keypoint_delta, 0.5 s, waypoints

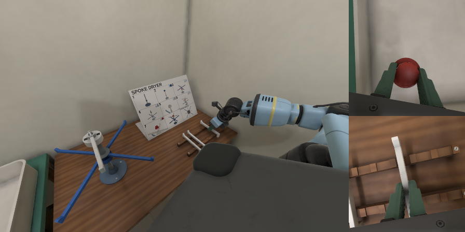R 218 485 503, -23 93 30, 78 0 62, 9. L -598 362 -127, -17 91 38, 92 1 39, 34. Base. Head -50 38. Camera 1297, 0 61 79, 100 0 0

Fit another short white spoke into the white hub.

R347408455515499514502497502 L500500500489500495511500505
